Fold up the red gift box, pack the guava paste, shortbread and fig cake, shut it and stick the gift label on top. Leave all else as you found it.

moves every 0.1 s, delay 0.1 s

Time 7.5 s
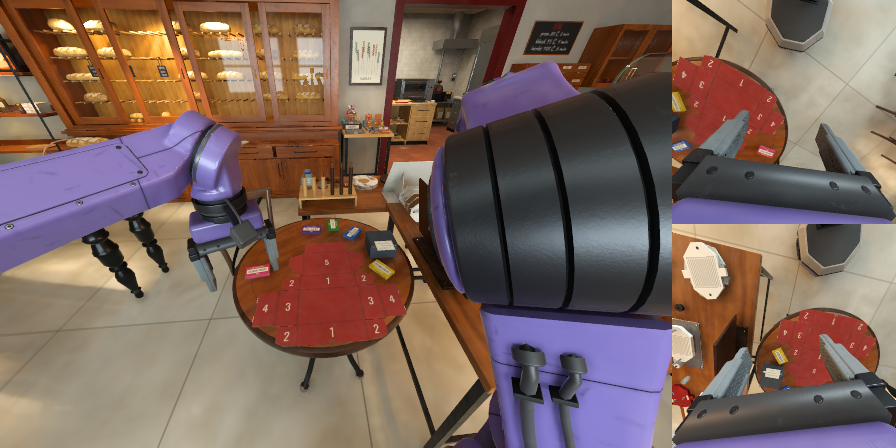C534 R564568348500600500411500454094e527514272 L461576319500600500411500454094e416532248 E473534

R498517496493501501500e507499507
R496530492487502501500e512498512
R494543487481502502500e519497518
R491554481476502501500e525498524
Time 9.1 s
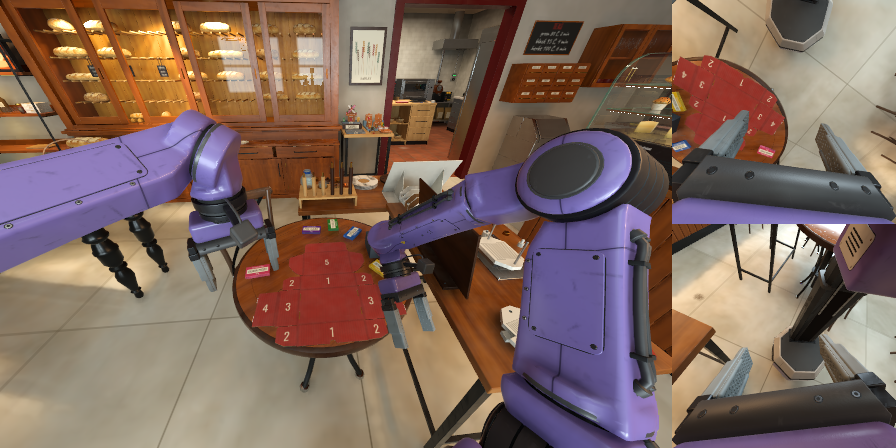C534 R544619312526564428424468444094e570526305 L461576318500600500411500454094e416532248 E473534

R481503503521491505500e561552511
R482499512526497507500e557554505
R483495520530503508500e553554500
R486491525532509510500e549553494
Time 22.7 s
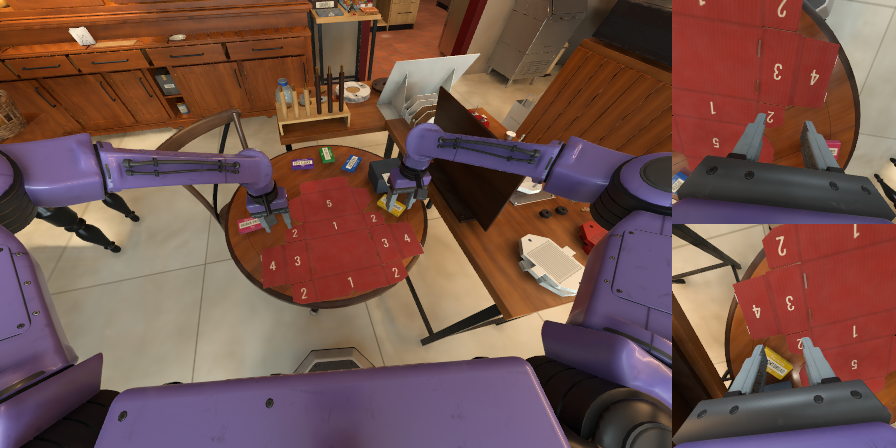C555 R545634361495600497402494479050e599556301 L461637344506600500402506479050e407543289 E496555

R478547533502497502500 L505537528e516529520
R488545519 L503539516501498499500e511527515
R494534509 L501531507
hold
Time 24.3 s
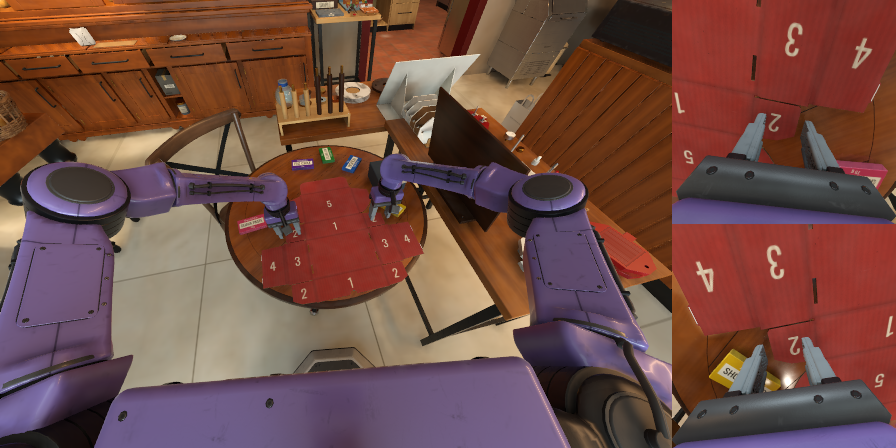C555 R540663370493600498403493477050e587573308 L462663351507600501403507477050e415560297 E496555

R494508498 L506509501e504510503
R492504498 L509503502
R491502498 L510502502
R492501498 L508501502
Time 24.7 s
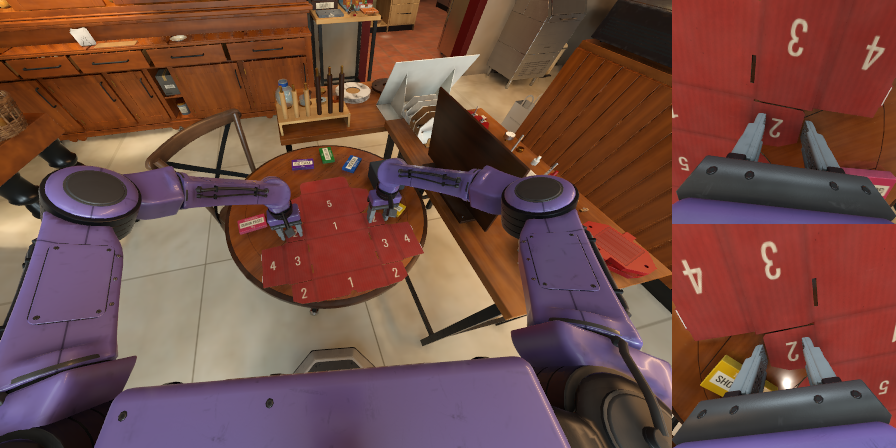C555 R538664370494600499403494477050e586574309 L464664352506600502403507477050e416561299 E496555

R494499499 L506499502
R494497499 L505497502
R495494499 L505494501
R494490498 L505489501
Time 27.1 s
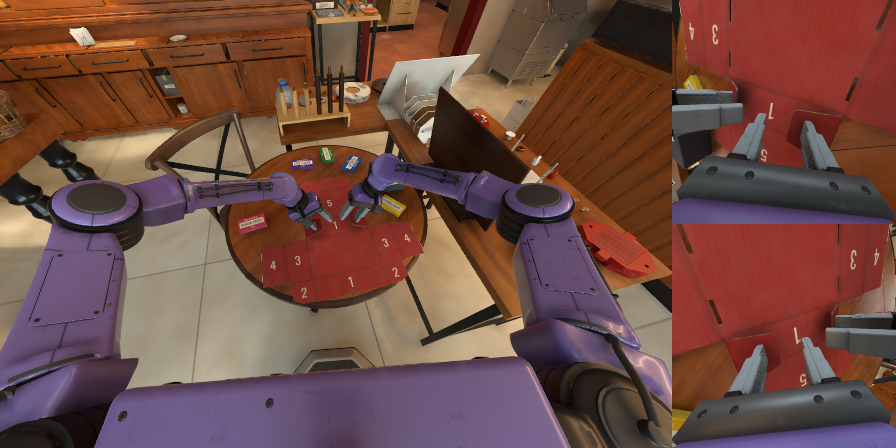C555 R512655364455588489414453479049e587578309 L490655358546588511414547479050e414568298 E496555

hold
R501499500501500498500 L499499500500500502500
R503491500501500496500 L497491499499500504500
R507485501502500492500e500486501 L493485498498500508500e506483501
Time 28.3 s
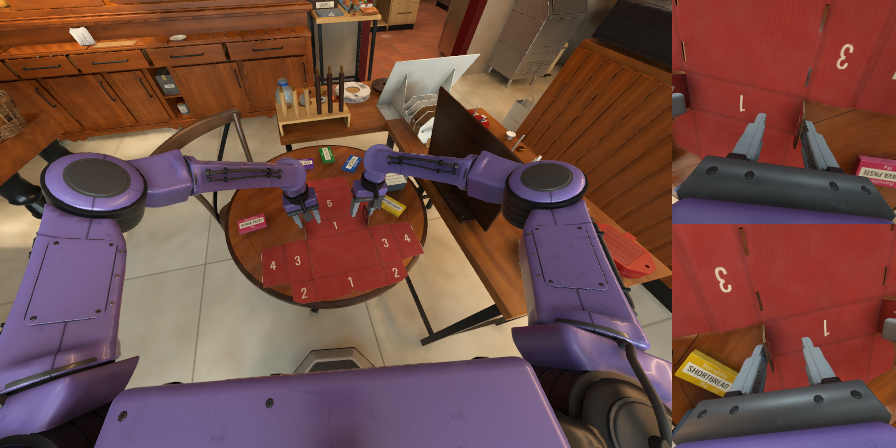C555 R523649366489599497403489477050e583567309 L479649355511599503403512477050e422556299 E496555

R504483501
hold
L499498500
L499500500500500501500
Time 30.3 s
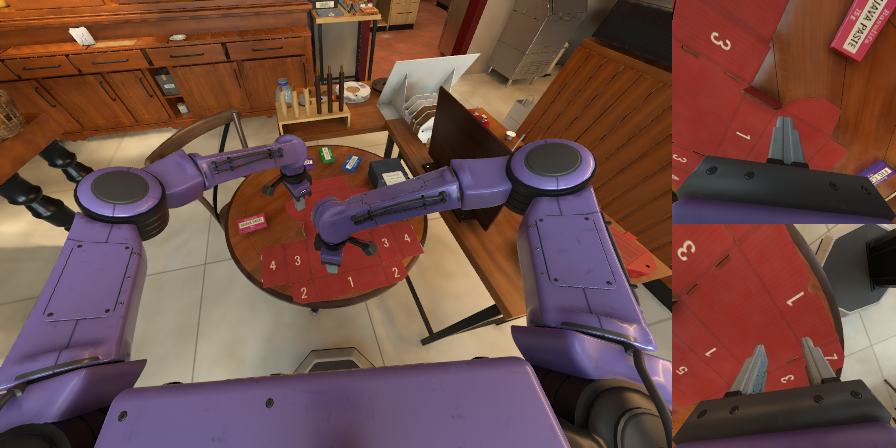C555 R499646316500600506491506401050e577558310 L472643366500600499448500585000e425564301 E496555

R481515454501472499500e477510505 L495515509501528500500
R489522465500481500500e482514504 L497525506501519500500
R495520478e489512503 L499523503
Re496509502
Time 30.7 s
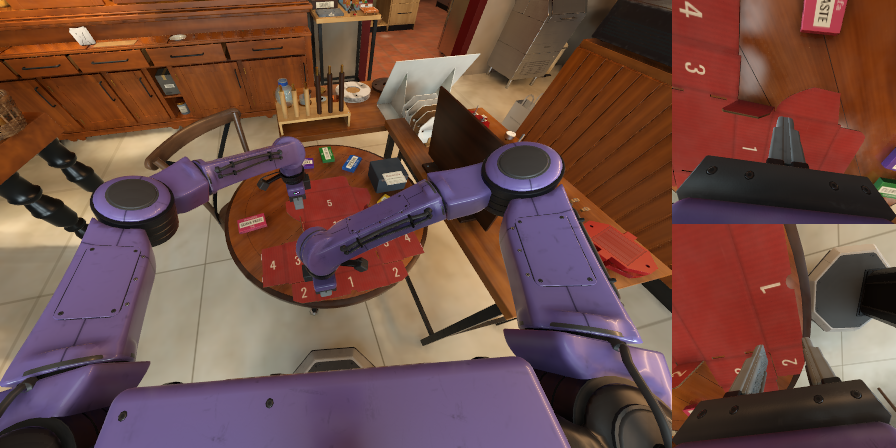C555 R493650303499600507521507403050e570560311 L470648369500600500475500597000e425569302 E496555

R500505495
hold
hold
hold
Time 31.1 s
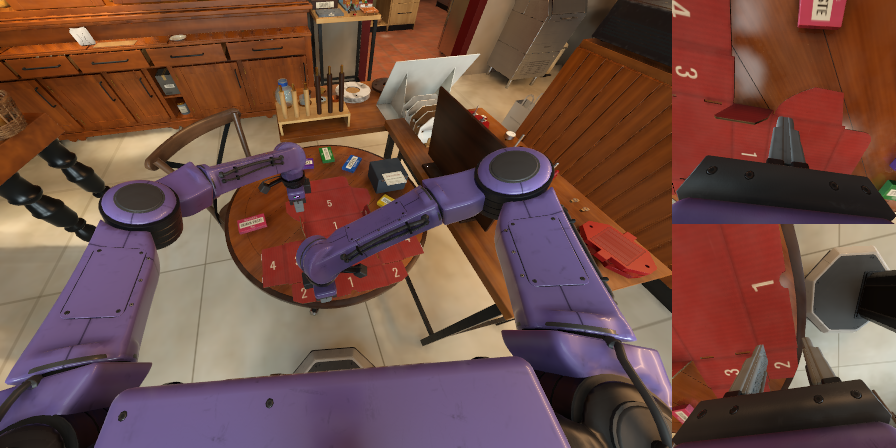C555 R493653301498600507523507403050e569563312 L470651369500600500477500597000e426571302 E496555

R500509500 L500511500
R500517500 L500521499
R500524500 L501530498
R500526500 L501532497
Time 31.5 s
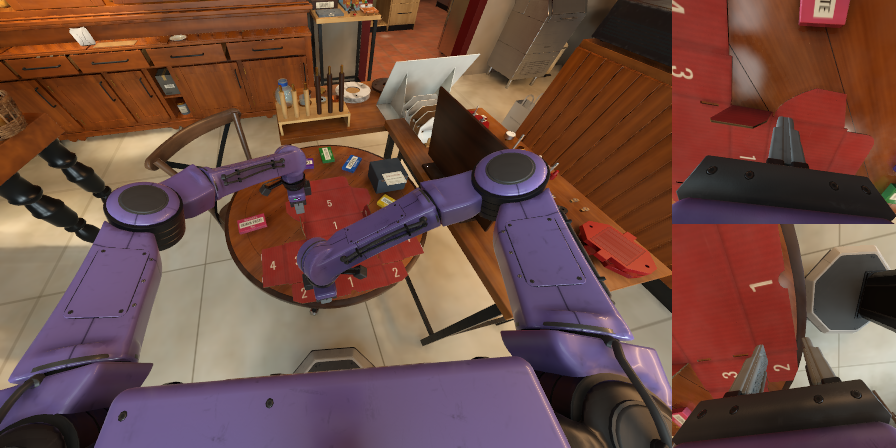C555 R493657301498600507523507403050e568565312 L470655369500600500477500597000e427573302 E496555

R500524500e495518501 L500528498
R500521501 L500522497
R499514504 L501514495
R499508507 L502507493
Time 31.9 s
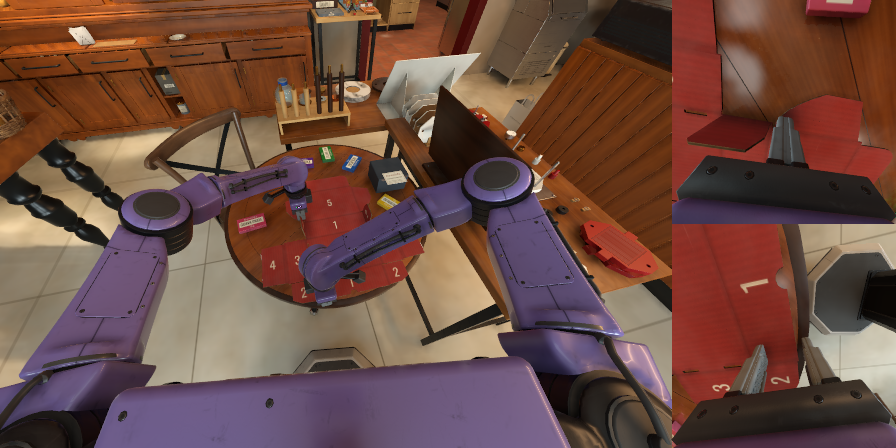C555 R493662301498600507523507403050e567569312 L470662368500600500477500597000e428576302 E496555

R498503508 L502503491
R498502510 L502501491
R498501511 L502501491
R498499511 L502501493
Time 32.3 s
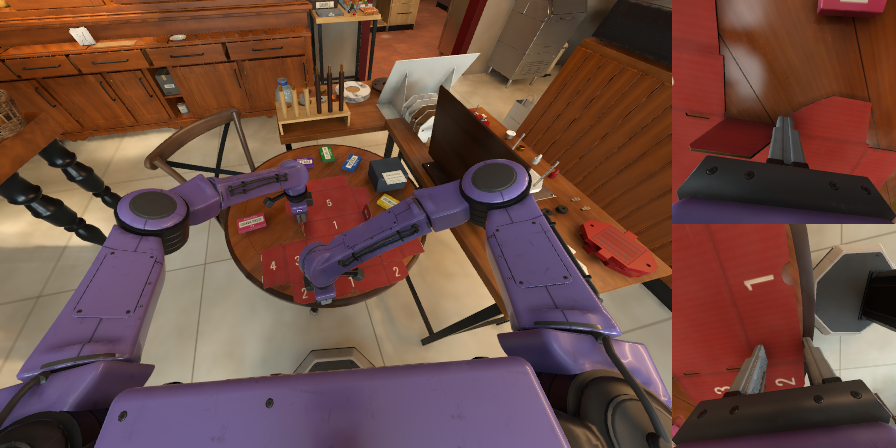C555 R493663303499600506523506403051e567569313 L471662366500600501477499597000e426575302 E496555

R498497511 L502502493
R498494511
R498491510
R497488510
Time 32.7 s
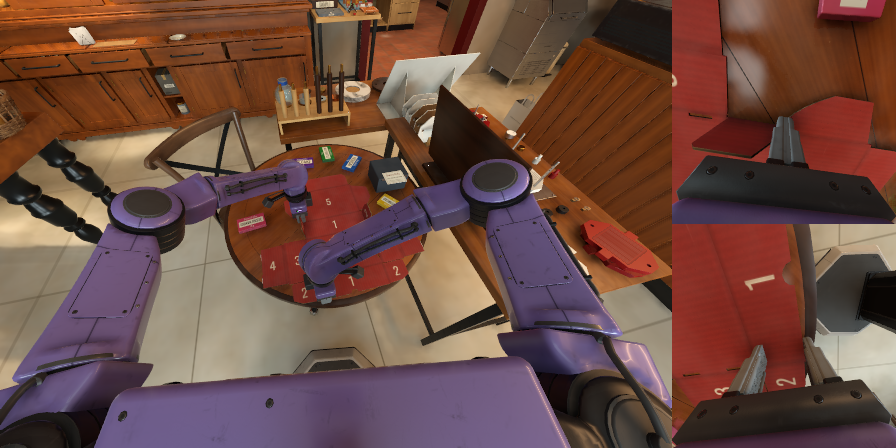C555 R493662303499600504524504403052e567568313 L470662365500600501476499597000e425574302 E496555

R497485511
R497483513504501501500e502491499
R496480515e503489499
R496479518505501501500e503488499
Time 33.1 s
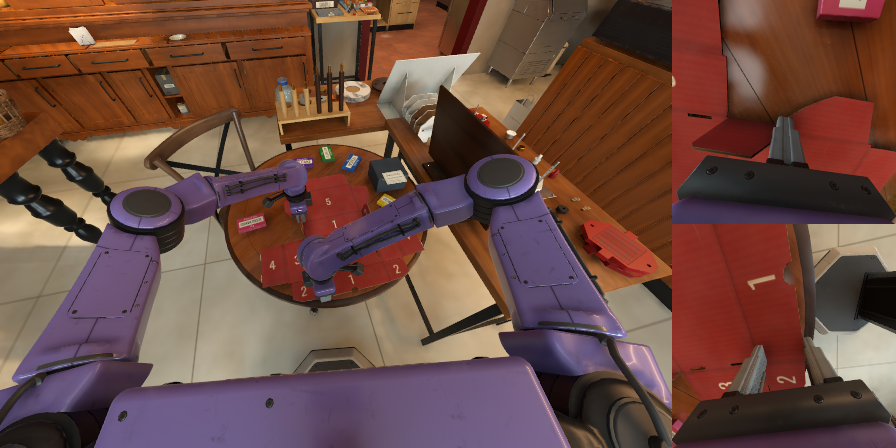C555 R492658303499600504524504403052e567567313 L470662366500600502476498597000e425574302 E496555

R495478521507501502500e504487499 L504505494e500505500
R495478525509501502507e505488499 L504505495
R495479527510501503500e503487498 L504505496
R494481531512501503500e502487498 L503505497
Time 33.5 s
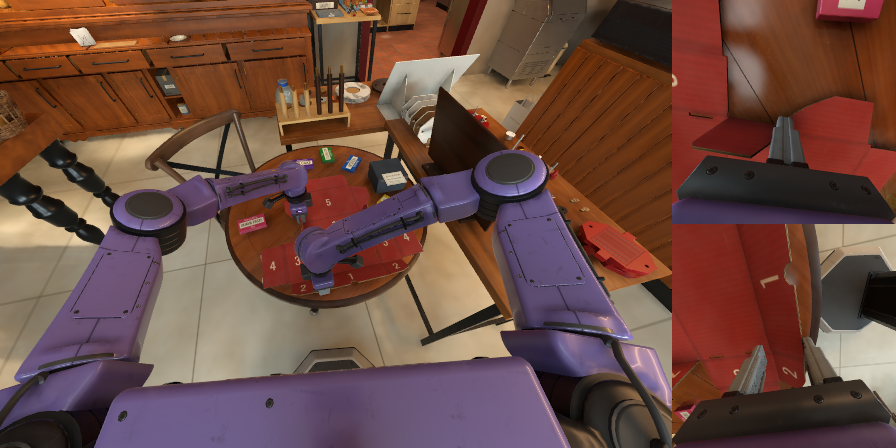C555 R491652308498600509524509403052e569563312 L470663366500600502476498597000e425576302 E496555

R493484535513501503500e500488498 L503505498
R492488538515501504500e500493499 L503505499
R493494537515501504500 L502505500
R493500536516501504500
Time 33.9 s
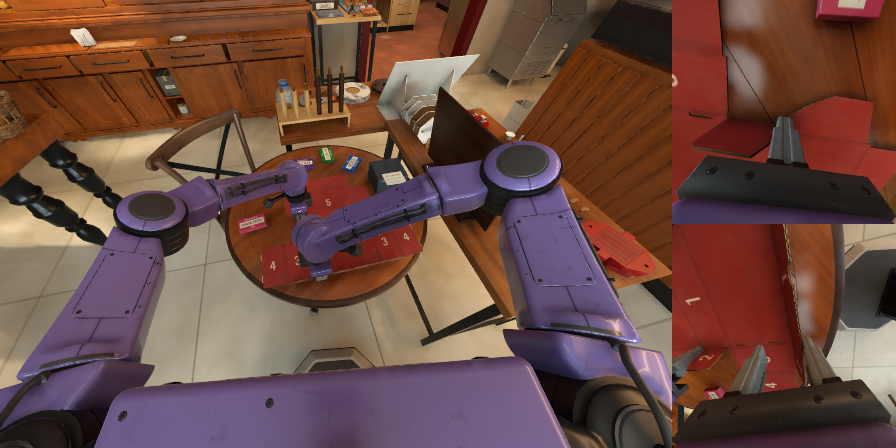C555 R489646317495598520524521405050e569560312 L470663366500600501477499597000e426577302 E496555

R494508533515501503510 L502504499
R495515530515501503500
R496520527512501502500
R496527523510500502492e492518503
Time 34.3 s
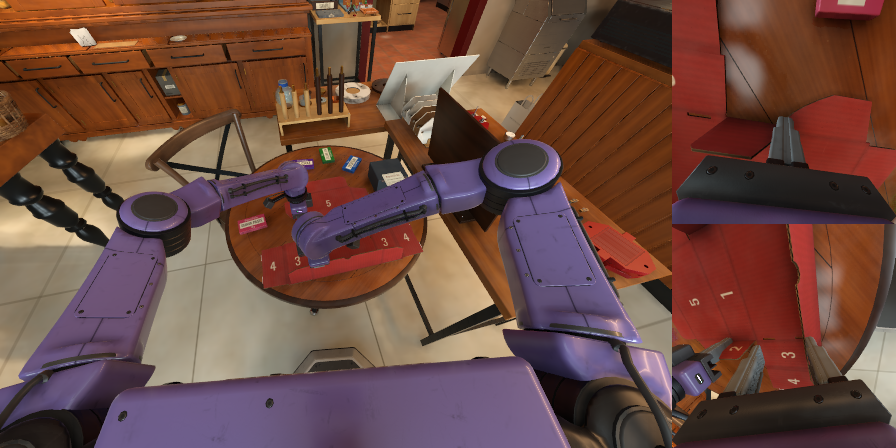C555 R487645326492594533522534409058e568559312 L470664366500600501477499597000e426577302 E496555

R496527521506500501500e493520503 L502502498
R496518518503500501500e495516502
R498512513
R499509510501500500500
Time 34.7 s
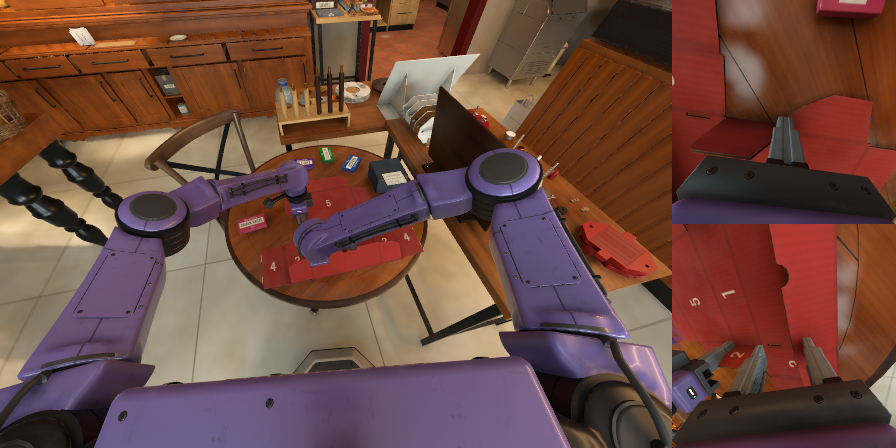C555 R486652330491592537522538410051e566564313 L470663366500600501477499597000e426577302 E496555

R500503504499500499500
R502497496496501498500 L501504500
R504492486491501498500 L501502500
R507489476487500497500e506494499 L501498501
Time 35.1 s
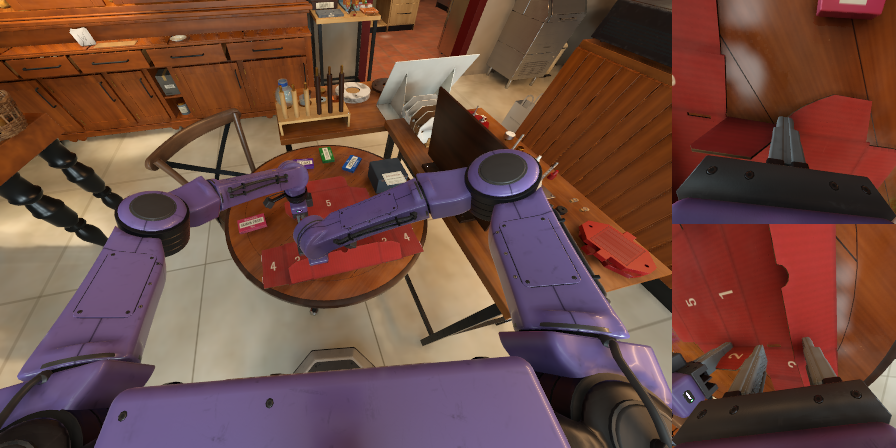C555 R487652329492594532522533408050e566563312 L471663366500600500477500597000e426577302 E496555

R508490467483500496500 L500486501
R509493464481500495500 L500474502
R507492469482500496500 L499464502
R505487478484500496500e503496499 L499459502e492479499
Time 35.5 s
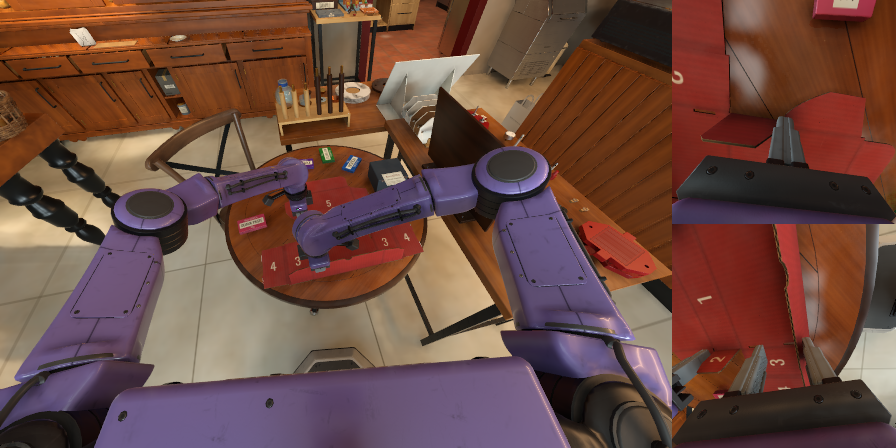C555 R489650319497599515523515404050e568562312 L471658366500600500477500597000e425574302 E496555

R503481484486500497500e504495499 L500457501e492479497
R503480488488500497500 L501457500
R501484492 L500468500
R501491495495500499500 L500481499
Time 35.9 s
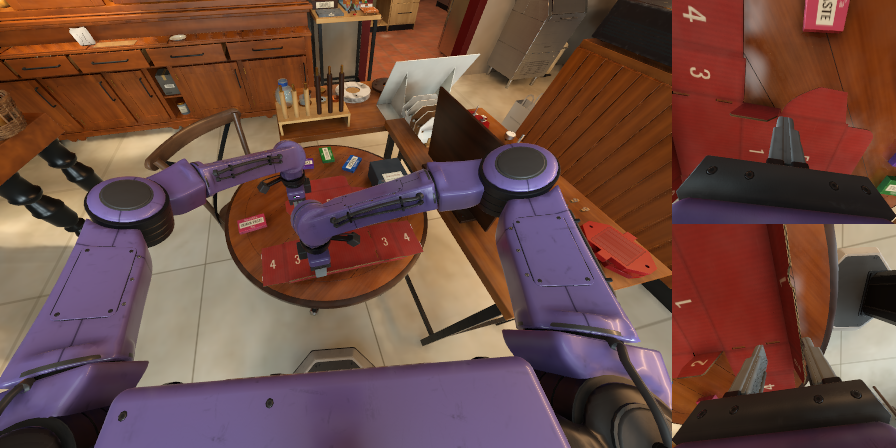C555 R490644315500600502523502403050e569560312 L471645367500600500477500597000e423567301 E496555

R500496498
hold
hold
hold
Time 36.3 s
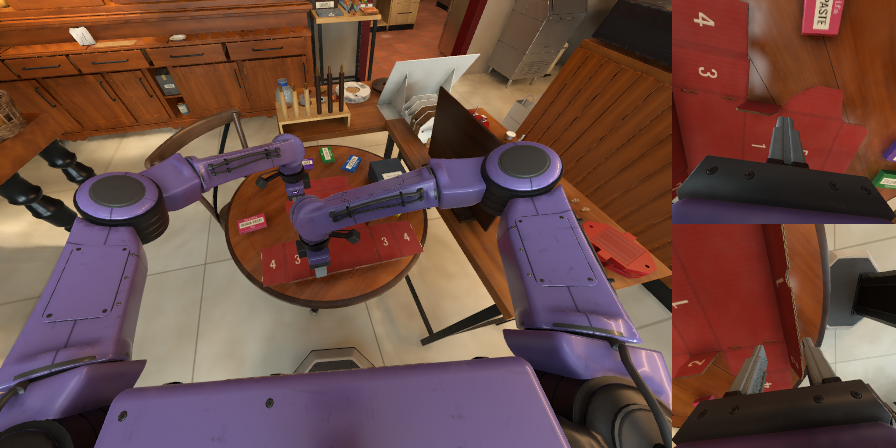C555 R490643314500600500523500403050e569560311 L471643366500600500477500597000e423566301 E496555

R524499498500500501460 L515499480500500500540
R548498497500500502460e553497490 L529499459500500500540
R569497496499500503464e574499482 L542499441500500500540e493482496
R579496495499500504500e583502473 L546499435500499500540e498482497
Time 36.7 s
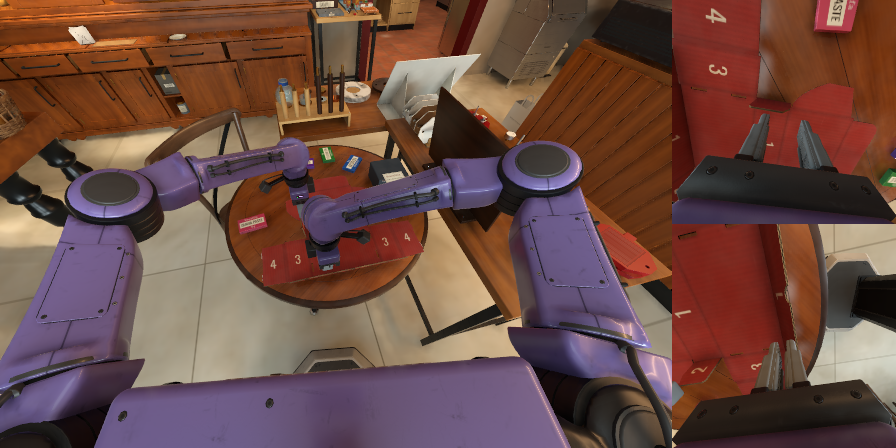C555 R501642314498600500523500403000e581559309 L478643358500600500477500597052e422562300 E496555

R581497496e584504464 L544505438499499500540e503487499
R581497499499499502500e581507456 L538512445499500500513e509493501
R581499503e576509449 L530524457499500500500e513503504
R581500507e569512444 L524533469e514512505
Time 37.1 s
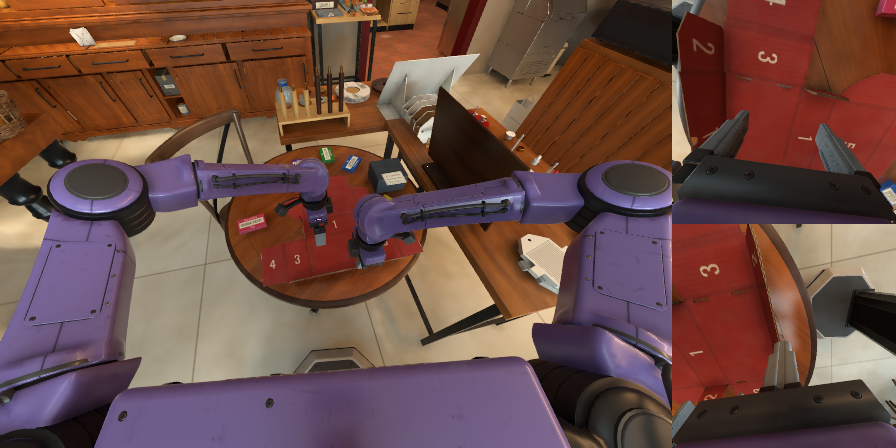C555 R522641314495600499524500403000e600560301 L489644342500600500476500597093e422559300 E496555

R578504508 L519539477e515518506
R570510508 L515540483e513520505
R552525506 L510537488
R532540504 L505533493
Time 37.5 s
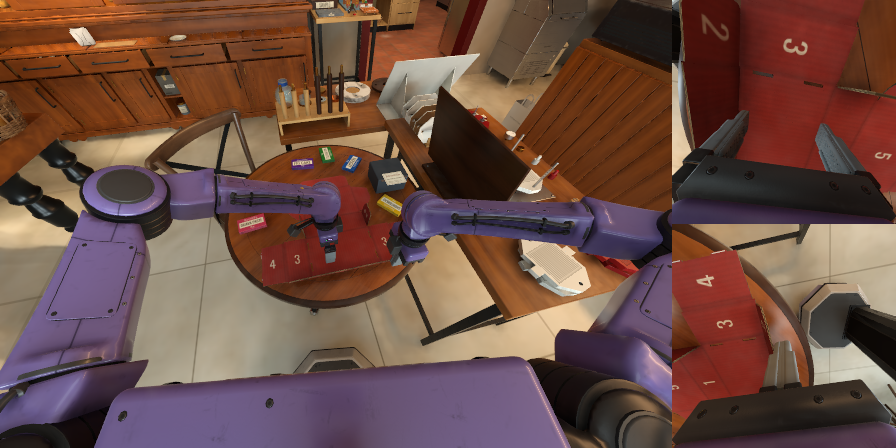C555 R547644317494600499524500403000e622566282 L495657334500600500476500597093e427565302 E496555

R515550505 L502528497
R506552509 L501524499
R500540523500500500500 L500516500
R497524538e482509524
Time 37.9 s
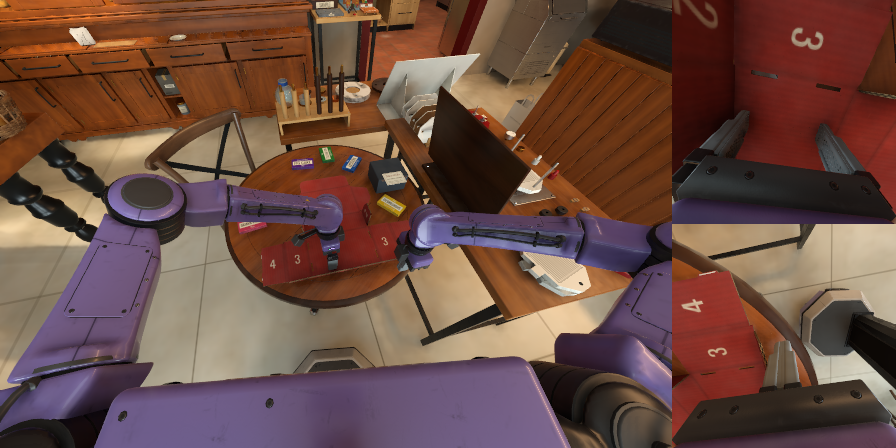C555 R551657318495600498524500403000e622569282 L496664334500600500476500597093e429568302 E496555

R493512545 L500510499
R488505545
R481502538
R476500531
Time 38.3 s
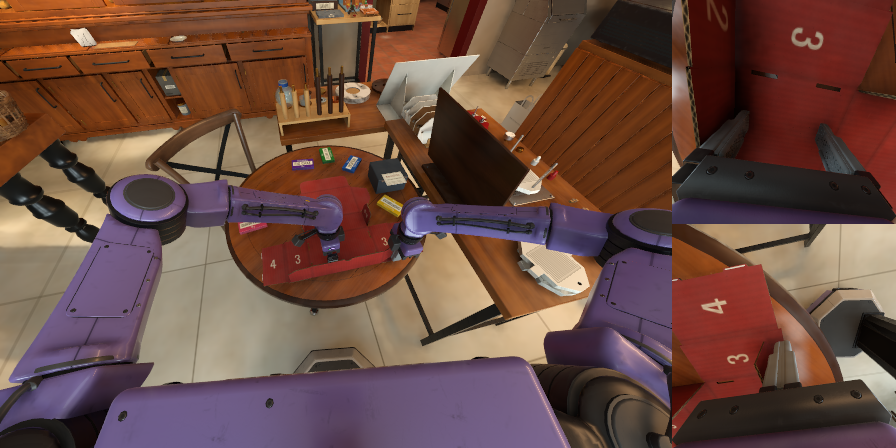C555 R548662332495600498524500403000e614572292 L496664334500600500476500597093e429569303 E496555

R470500522
R466500515
R466500507e477501518
R467500501e480503515
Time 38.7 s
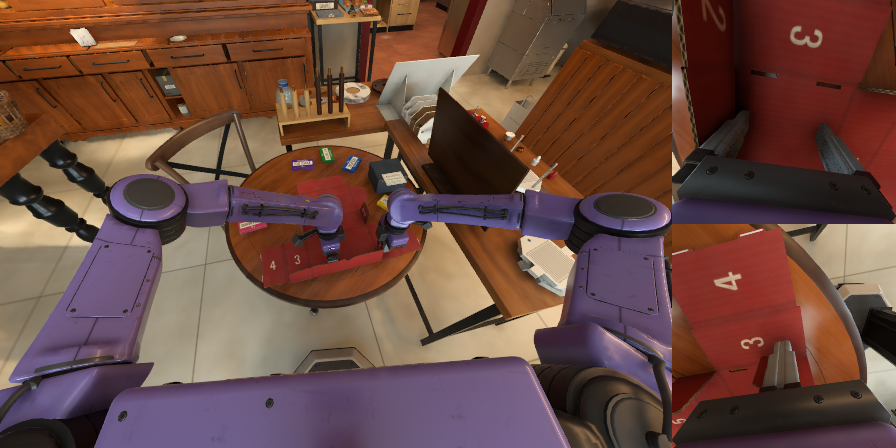C555 R538662338495600499524500403000e606571299 L496664334500600500476500597093e430569303 E496555

R468500495
R469501490
R471501483
R474501478
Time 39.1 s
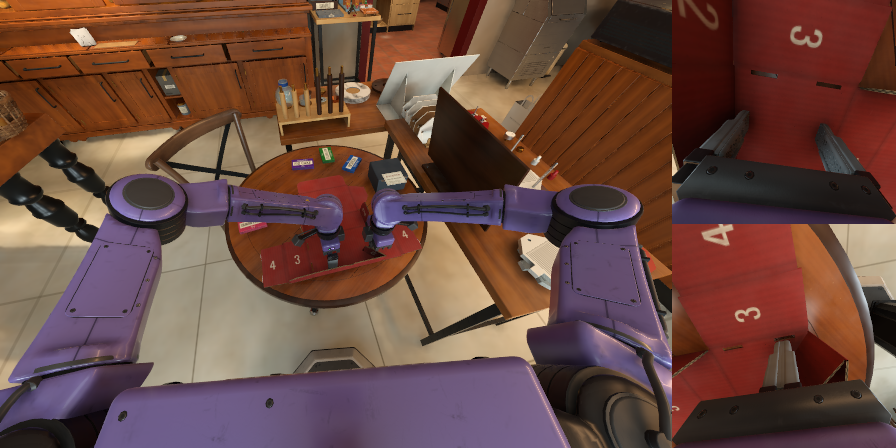C555 R530661336495600499524500403000e602572302 L496664334500600500476500597093e429568303 E496555

R482501481
R491501490
R504500505
R514500517
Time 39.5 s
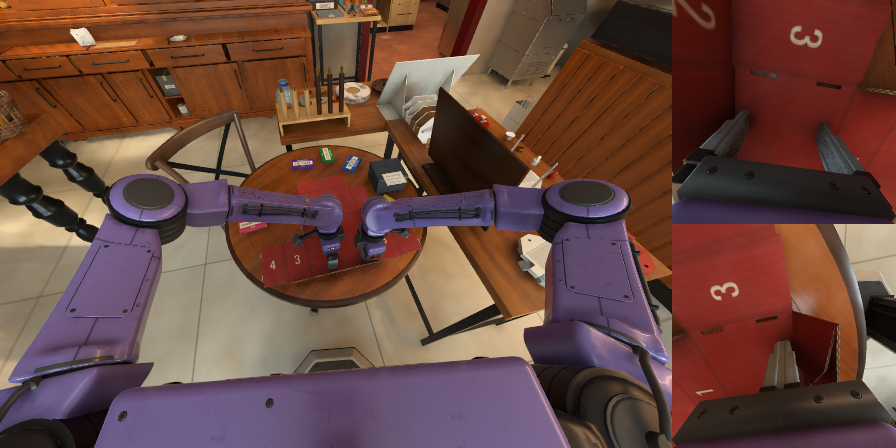C555 R525661331495600499524500403000e598571304 L496664334500600500476500597093e430568303 E496555

R522500522
R527501521e516505491
R530501517e519505489
R531498513e518502487 L500509499
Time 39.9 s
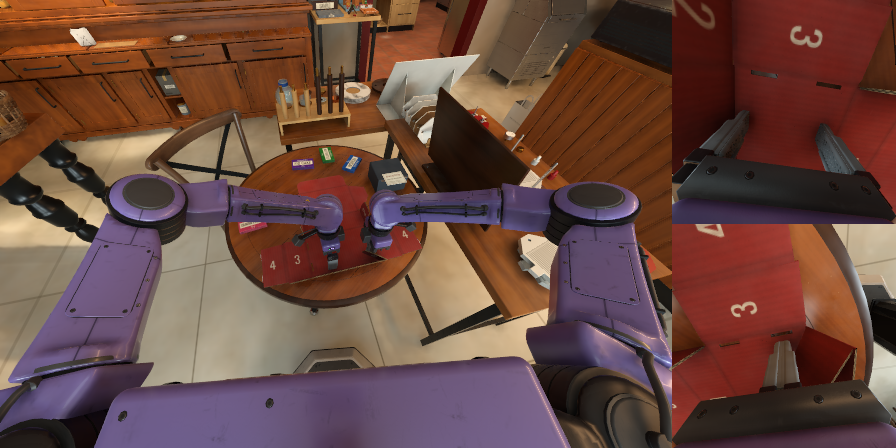C555 R532661337495600499524500403000e602572302 L496664334500600500476500597093e430568303 E496555

R525481509e518491487 L500506499
R517462507e515481488 L500501499
R510445506e515475487 L500497499
R507441504e512474488 L500494499
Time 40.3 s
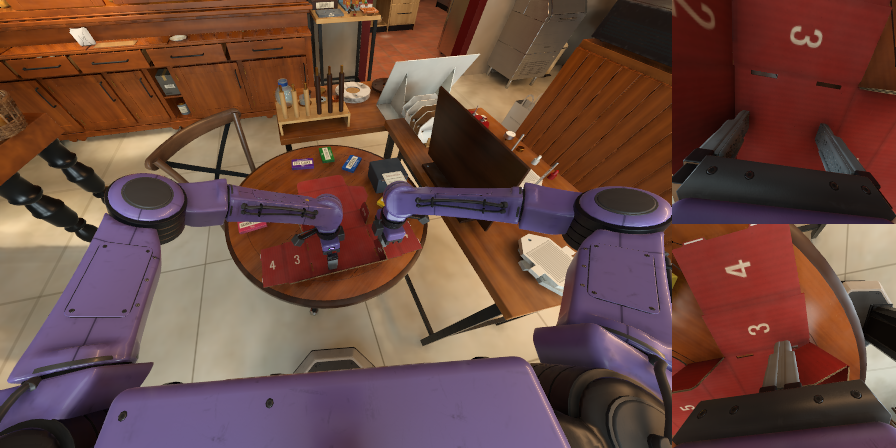C555 R538652339495600499524500403000e607567297 L496663334500600500476500597093e429568302 E496555

R504454502e507481492 L500493499
hold
R501489500
hold
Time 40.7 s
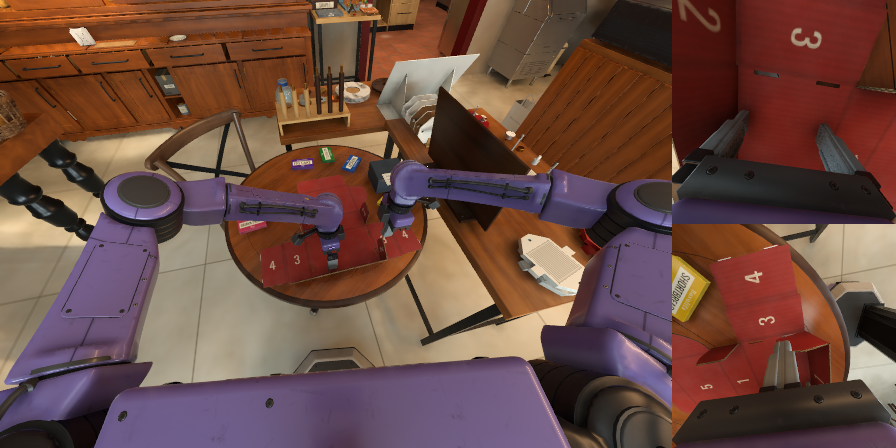C555 R539641339495600499524500403000e609563296 L496662333500600500476500597093e429567302 E496555

hold
hold
R482500501501499498540 L492477491500499500460e486485496
R465501503501499497540 L485455482500498500460e474470491
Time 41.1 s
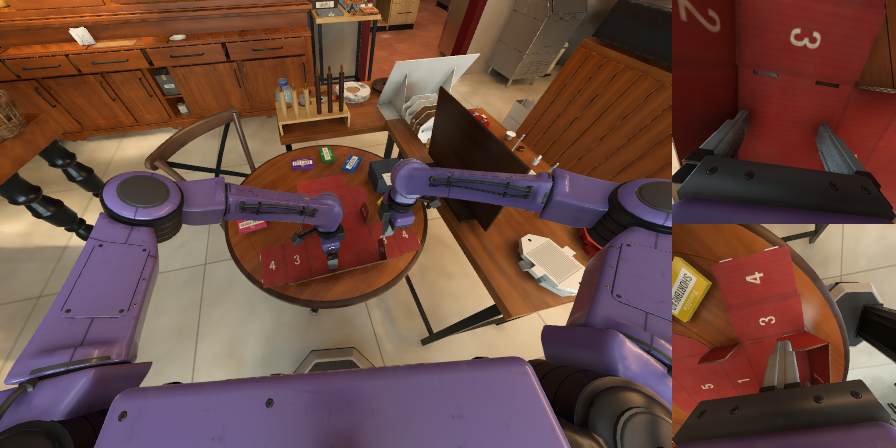C555 R539641339495600499524500403009e609563296 L495661333500600500476500597082e428566302 E496555

R452504504501498496540 L477440471500498499460e461457484
R451510503501498496540 L473442461501498498460e454457478
R459522501501498497540 L470458448501499495460e448466473
R470534499501499498516 L469476436501499493479e443478469
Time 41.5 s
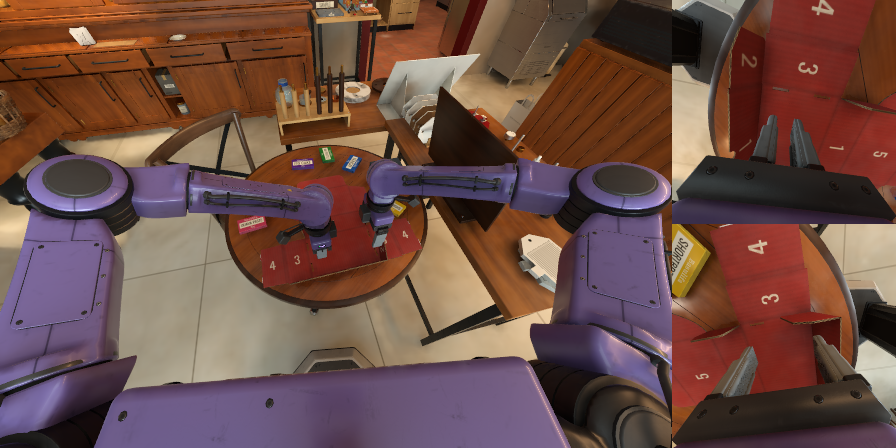C555 R525643340500600499526500403089e596562304 L488644323502600501474499597012e416554296 E496555

R478543498 L469492429501500491500e443490467
R483546498 L471503430502500491500e447500468
R487542499 L478520445501500493500
R492536499 L486537463500500495500
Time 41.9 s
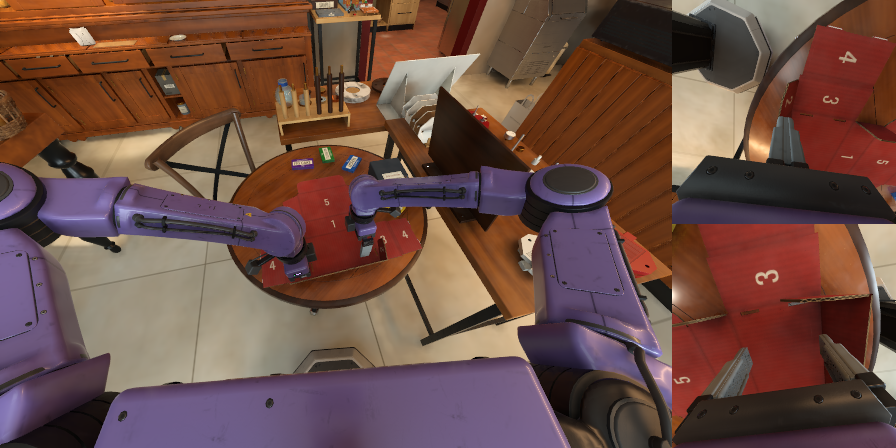C555 R519657340501600500526500404094e589569308 L479643303511599504474499596000e399552287 E496555

R496531500 L493550482
R499526500 L495554498e503533510
R500518500 L490542518e498527505
R500510500 L484526536e495519500
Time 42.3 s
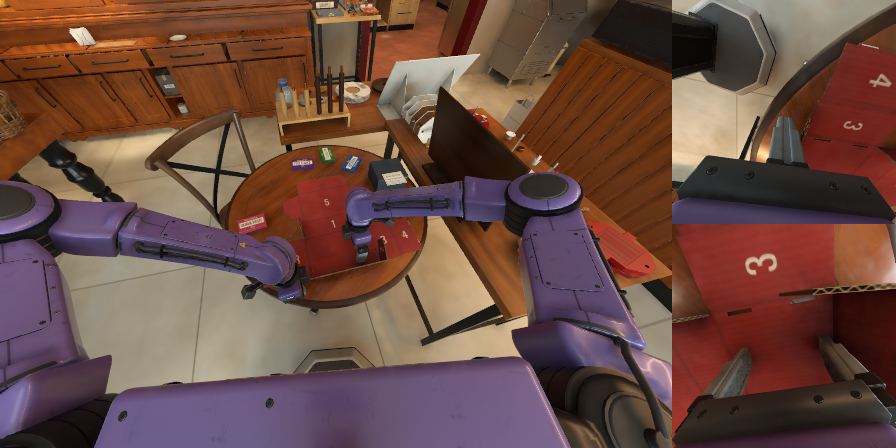C555 R517664340500600500526500404093e586572309 L477658300513599503474500596000e398561289 E496555

L484513545e495511498
L489505547
L499503543
L507501539
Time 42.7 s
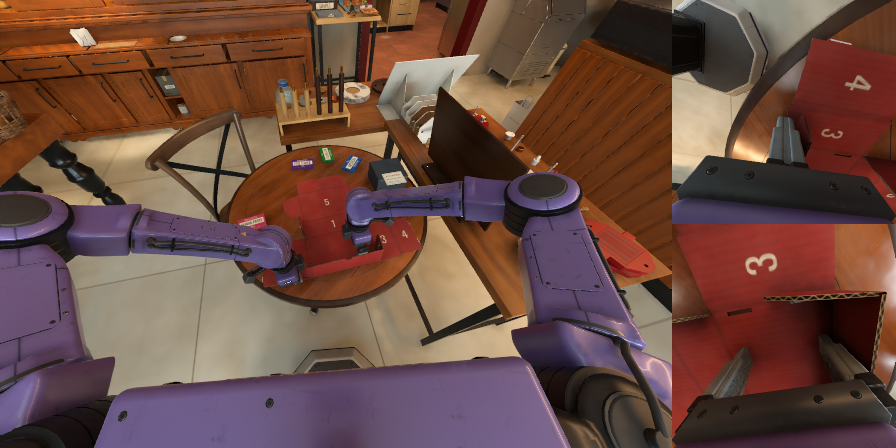C555 R517664341500600500526500404093e586572310 L473661313513599503474501597000e398563290 E496555

L516500534
L523500529
L527500522e524506515
L529501516e524506514
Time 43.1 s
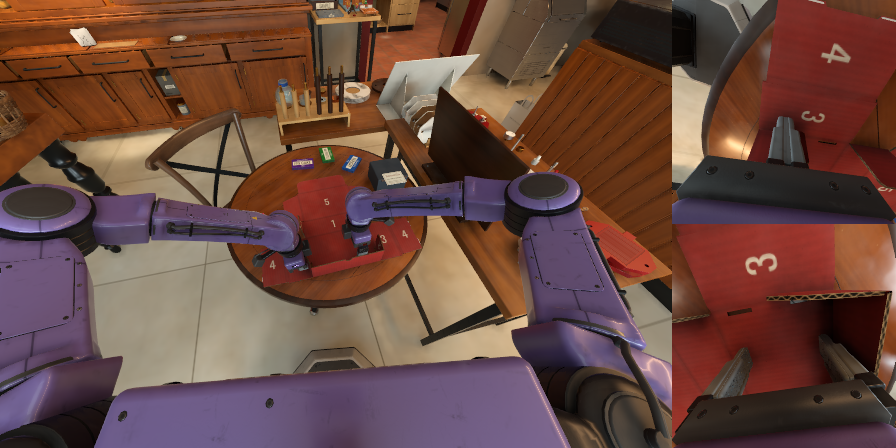C555 R517664341500600500526500404093e586572310 L478661323513599503474501596000e404564294 E496555

L531500511
L533501506
L535500500
L534501494
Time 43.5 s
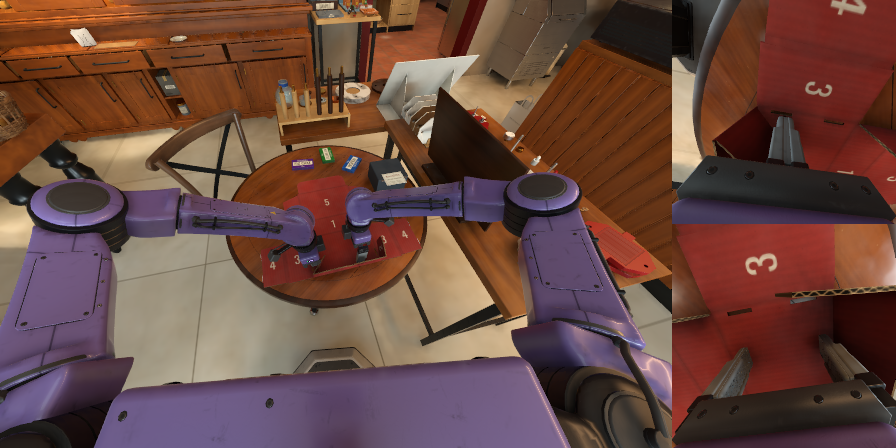C555 R518664341500600500526500404093e586573310 L487662325513599503474500597000e410566297 E496555

L525500493
L513500496
L495500503e494502498
L480501509e483502494
